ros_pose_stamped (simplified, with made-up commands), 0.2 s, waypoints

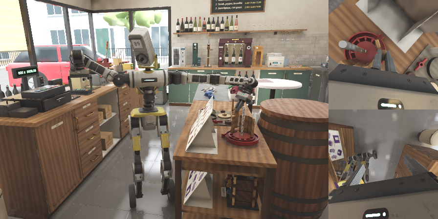R 303 -453 376, 0 0 -100, 0 -100 0, 110. L 403 559 195, 9 -52 -85, -99 -16 0, 11. Base. Camera 1791 -193 645, -94 17 -28, 18 98 -2
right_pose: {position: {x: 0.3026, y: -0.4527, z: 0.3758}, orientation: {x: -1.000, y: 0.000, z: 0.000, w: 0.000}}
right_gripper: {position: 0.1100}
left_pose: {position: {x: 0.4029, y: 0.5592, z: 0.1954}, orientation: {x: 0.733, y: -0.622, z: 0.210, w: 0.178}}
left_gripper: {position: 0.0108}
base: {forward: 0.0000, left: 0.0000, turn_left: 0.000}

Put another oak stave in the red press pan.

right_pose: {position: {x: 0.3028, y: -0.4528, z: 0.3756}, orientation: {x: -1.000, y: 0.000, z: 0.000, w: 0.000}}
left_pose: {position: {x: 0.4144, y: 0.5602, z: 0.1804}, orientation: {x: 0.726, y: -0.631, z: 0.207, w: 0.178}}
left_gripper: {position: 0.0000}
base: {forward: -0.0001, left: -0.0001, turn_left: 0.000}
